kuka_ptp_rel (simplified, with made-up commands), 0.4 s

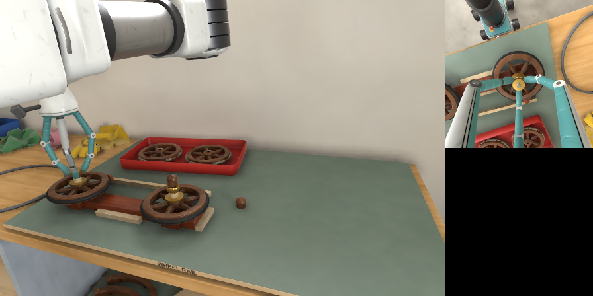R joints 92 14 -94 99 -90 86 -139, 411 90 106, 0 1 -100, 73 69 0, 27, tips 0 -20 199, 18 9 200, -16 10 199. Torso joints 376. Base. Camera -73 -492 415, 86 34 -38, 35 -94 -6

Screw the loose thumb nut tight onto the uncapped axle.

PTP_REL {A1 0.27, A2 -0.19, A3 -0.22, A4 0.09, A5 0.01, A6 -0.12, A7 48.86}
GRIP(10.2)
SET_thumb({thumb_x 0.0, thumb_y 3.4, thumb_z -1.2})
SET_index({index_x -4.8, index_y -2.9, index_z -2.0})
SET_middle({middle_x 3.4, middle_y -2.0, middle_z -2.1})
